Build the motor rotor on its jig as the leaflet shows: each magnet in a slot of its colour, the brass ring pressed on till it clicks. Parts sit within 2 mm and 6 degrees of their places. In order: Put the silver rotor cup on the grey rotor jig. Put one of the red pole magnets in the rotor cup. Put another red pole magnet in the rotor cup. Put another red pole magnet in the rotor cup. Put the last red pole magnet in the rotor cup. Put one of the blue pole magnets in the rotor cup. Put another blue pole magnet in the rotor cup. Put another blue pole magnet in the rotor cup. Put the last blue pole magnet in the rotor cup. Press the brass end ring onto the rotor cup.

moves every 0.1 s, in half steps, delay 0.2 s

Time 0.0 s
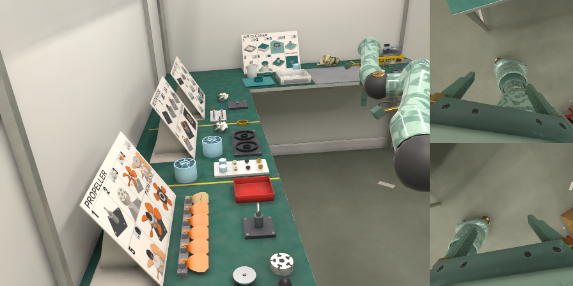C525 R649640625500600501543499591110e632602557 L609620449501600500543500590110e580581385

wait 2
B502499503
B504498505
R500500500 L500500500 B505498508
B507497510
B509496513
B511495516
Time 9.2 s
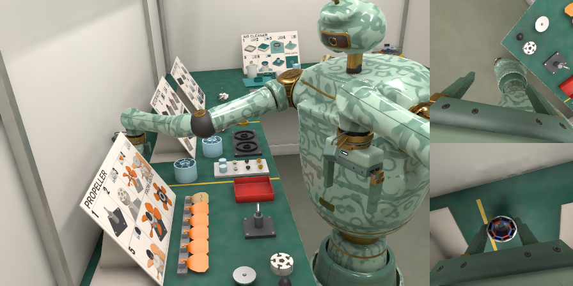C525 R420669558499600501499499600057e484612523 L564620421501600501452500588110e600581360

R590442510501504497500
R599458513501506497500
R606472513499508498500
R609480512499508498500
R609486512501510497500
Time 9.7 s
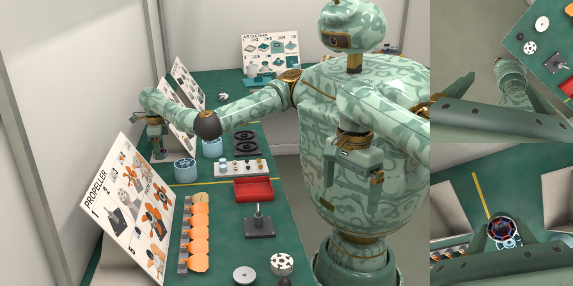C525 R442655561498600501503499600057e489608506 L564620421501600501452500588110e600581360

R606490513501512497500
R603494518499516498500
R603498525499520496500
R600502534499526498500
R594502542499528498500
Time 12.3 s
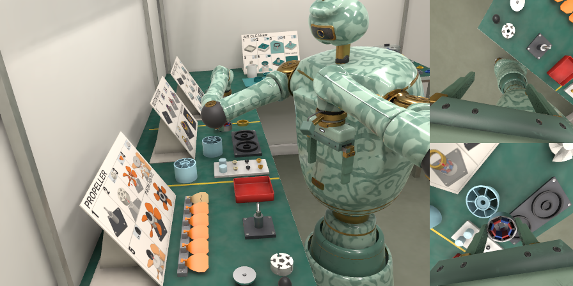C525 R501655620499600501550499587057e493613553 L561620457501600501459500591110e590581395

B471453480
B471454480
B472455481
B474458482
B476460483
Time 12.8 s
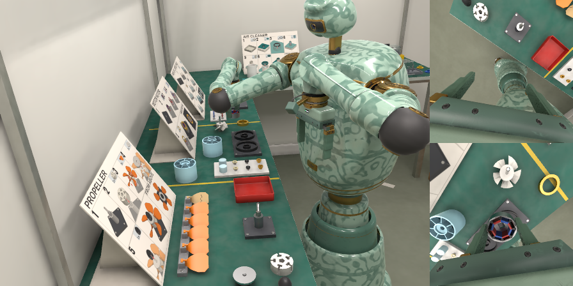C525 R512655655500600501556499583057e499613589 L560620488501600500466500594110e585581425

B477464485
B480468487
R501496497 B483472488
B486478490
B489483493
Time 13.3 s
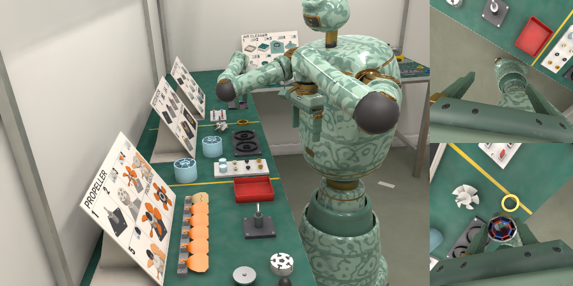C525 R522655682500600501560499580057e505613616 L561620513501600500471500596110e583581447

B493488495
B497494497
hold
hold
hold
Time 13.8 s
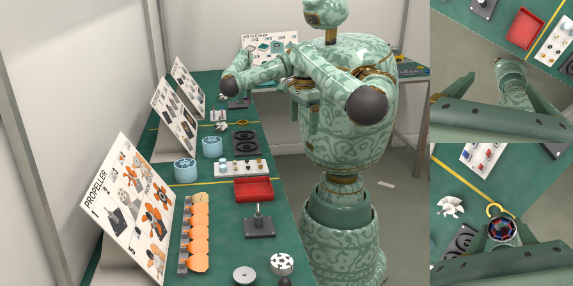C525 R526655692500600501562499578057e508613624 L561620522501600500473500596110e582581454

hold
hold
hold
R499500523500506500500
R498504549500514500500
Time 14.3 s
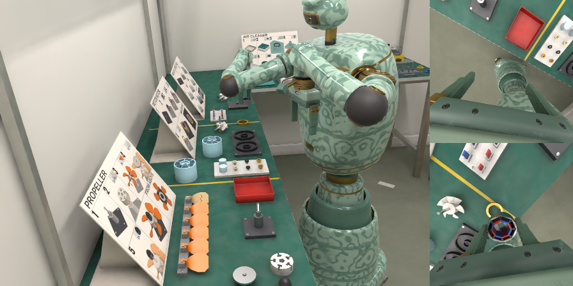C525 R526655692500600501562499578057e508613624 L561620522501600500473500596110e582581454

R494510576500524500500
R491512594500534500500
R491512604501544502500
R490512609503552501500
R491514611502558499500
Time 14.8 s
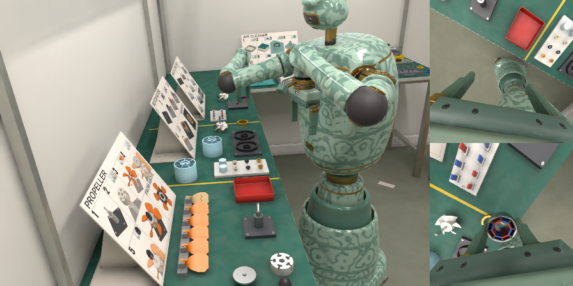C525 R524657708501600500576500565057e505611643 L561620521501600501473500596110e582581454

R491516611502560499500
R488518609503560501500
R486520608503560501500e532496595
R486524604503556501500e539500592
R488526597503550501500
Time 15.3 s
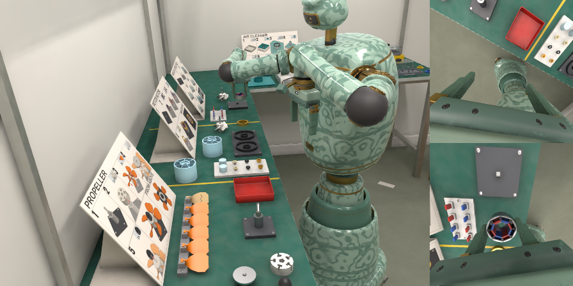C525 R521662737501600500598499518057e510607669 L561620522501600501473500596110e582581454

R490530577503540501500
R495530554503532501500
R498526530503520501500
R500520513502510499500
R501514502
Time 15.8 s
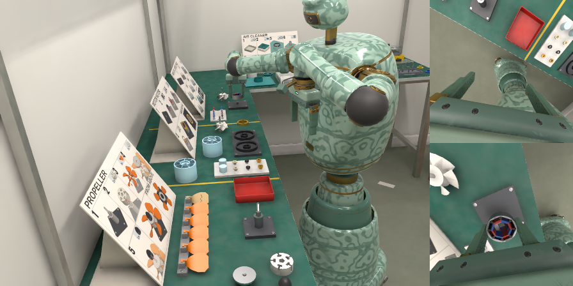C525 R519670757501600500598499481057e520608685 L561620522501600501473500596110e582581454

R502508499
R502504499
hold
hold
hold
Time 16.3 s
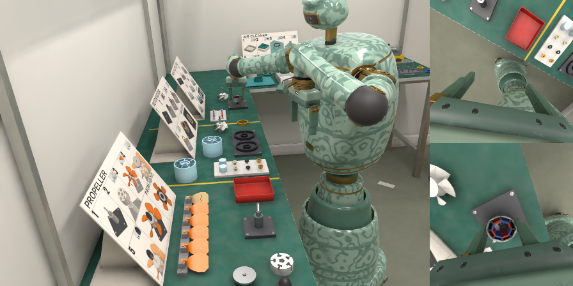C525 R519673758502600500598499479057e520610685 L561620522501600500473500596110e582581454

hold
hold
R502496499
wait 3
R502500499
R502504499
R502506499
R500508500
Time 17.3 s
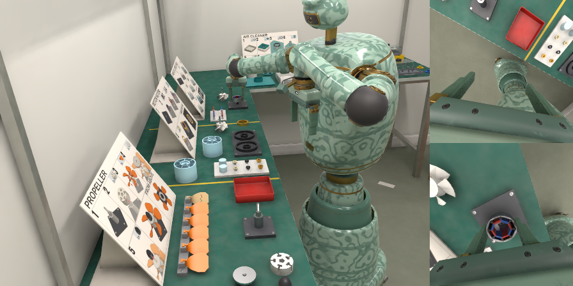C525 R519673758502600500598498479057e520610685 L561620522501600500473500596110e582581454

R500508500
R503508501
R503508501
R503508501
R503508501500500500500
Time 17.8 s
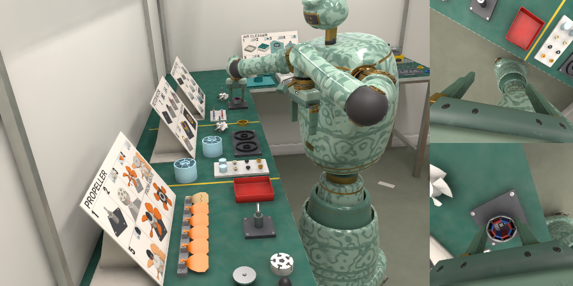C525 R519676758501600500598499479057e521611686 L561620522501600501473500596110e582581454

R503510501
R504508501
hold
hold
R500498500500500500500
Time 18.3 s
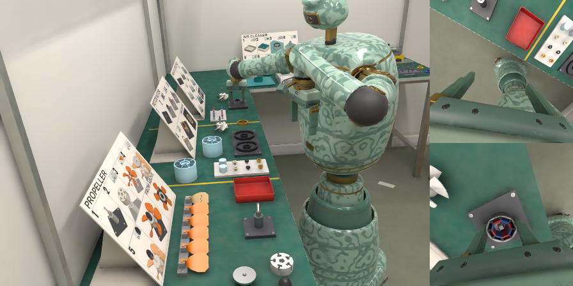C525 R519678758501600500598499479057e521612686 L561620522501600500473500596110e582581454

hold
hold
hold
R503500501500500500517
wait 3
R500490500
R502472499
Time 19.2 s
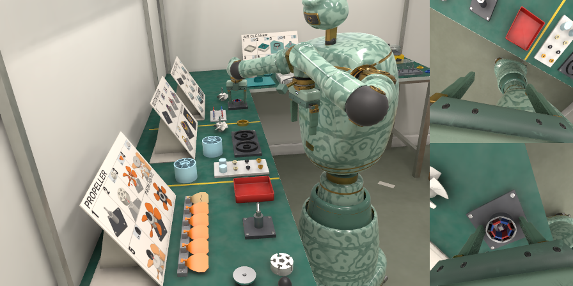C525 R519678758501600500598499479074e522612686 L561620522501600500473500596110e582581454

R501450496
R491434491500496500500
R475432483500494500500
R454450471500492500500
R435472458500488500500
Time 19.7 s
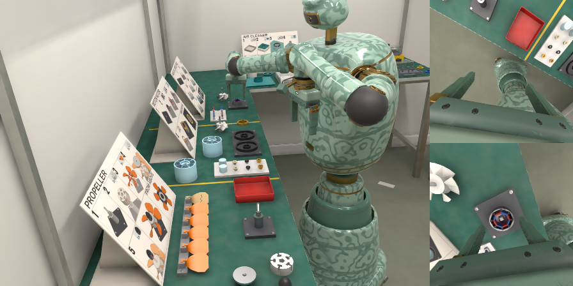C525 R517665756501600501598499481074e518605683 L561620522501600500473500596110e582581454

R421488446500486500500
R415496440500486500500
R415500442498486501500
R419500447498486501500
R433500457500486500500
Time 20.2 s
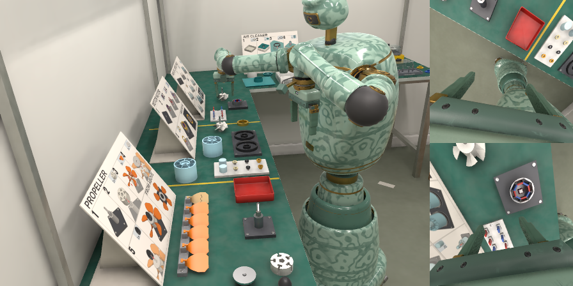C525 R498662743501600501600499492074e511603671 L561620521501600500473500596110e582581454

R451502468500488500500
R470506479
R485508488498496501500
hold
R500500500
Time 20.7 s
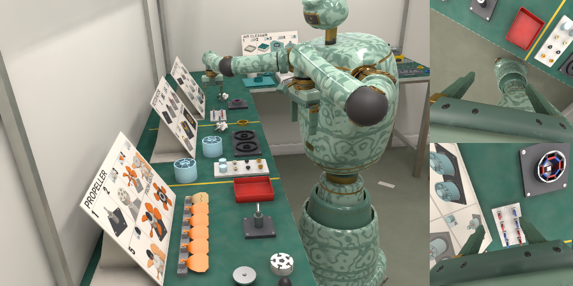C525 R486663735501600500600499501074e509603666 L561620522501600500473500596110e582581454

hold
hold
R499512503500500500460
R499526503500500500460
R499542503501500502460
R499546503501498502474
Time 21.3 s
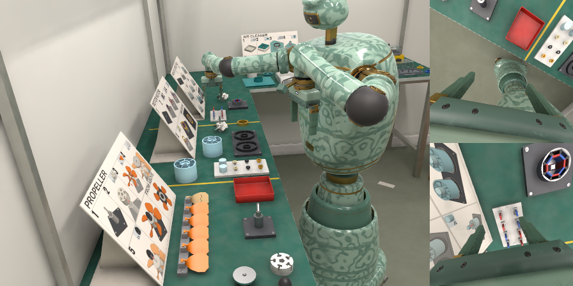C525 R485666735501600500600499501044e509604667 L561620521501600501473500596110e582581454

R501540502
R501526502
R500516500
R500510500
hold
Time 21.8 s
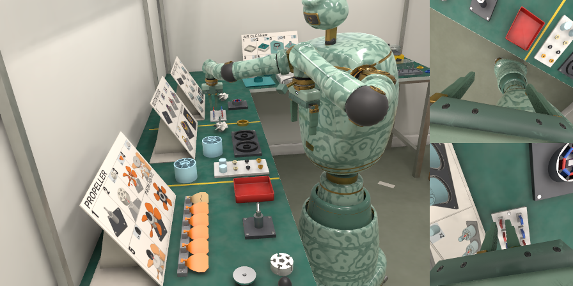C525 R485675736501600500600499502018e511610668 L561620522501600501473500596110e582581454

R502500499
hold
hold
R500500500
hold
R500500500500500500482
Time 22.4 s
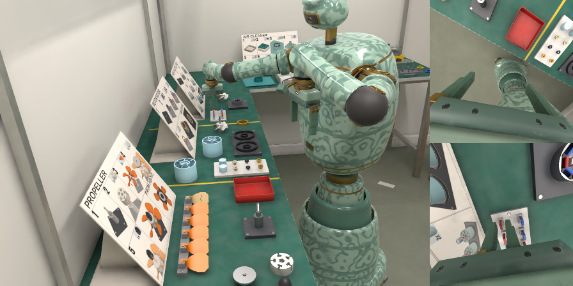C525 R485675736501600500600499502018e511610668 L561620522501600500473500596110e582581454

hold
hold
hold
R503484501
R503460503
R514444510
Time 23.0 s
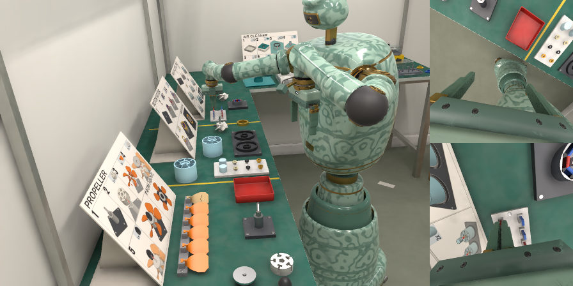C525 R485675736501600500600499502004e511610668 L561620522501600500473500596110e582581454

R534442525
R554454543
R574474557
R588492568
R591500571
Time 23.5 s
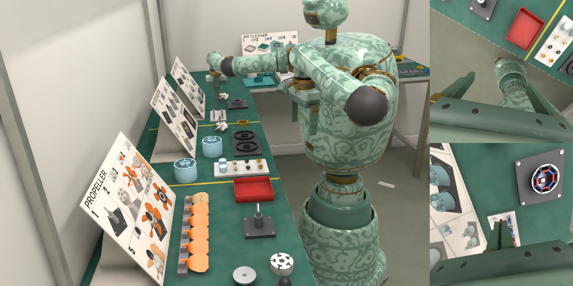C525 R495663744500600500600500502004e512603673 L561620521501600501473500596110e582581454

R580504562502500499500
R563508549
R542512530
R519516513
R507516502
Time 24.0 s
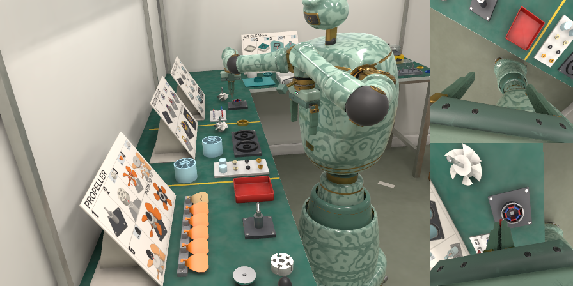C525 R513665758501600501600499502004e519605685 L561620522501600501473500596110e582581454

R502514499
hold
hold
hold
hold
